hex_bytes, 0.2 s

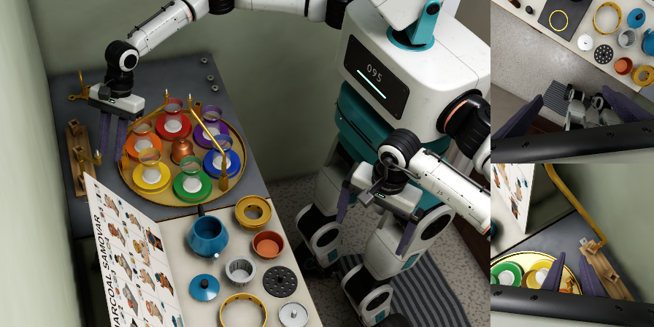R -276 1221 1053, -15 92 -36, -91 0 41, 30. L 318 1094 750, 0 100 0, -83 0 55, 128. Base. Camera 1352, 4 76 65, 100 -5 0

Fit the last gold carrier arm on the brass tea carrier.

83C91386A6C9803AEFC32800800800800800800000800800800
